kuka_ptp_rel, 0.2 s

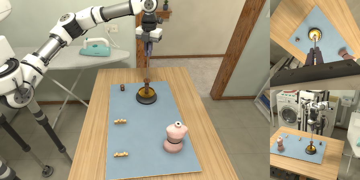R joints -70 111 82 72 72 103 -73, 737 299 307, 0 1 -100, 92 -40 0, 7. Torso joints 679. Base. Camera 728 -407 680, -6 75 -65, 100 7 -2

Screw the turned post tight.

PTP_REL {A1 0.22, A2 -1.34, A3 -1.73, A4 -0.03, A5 1.68, A6 1.18, A7 24.57}
GRIP(0.0)
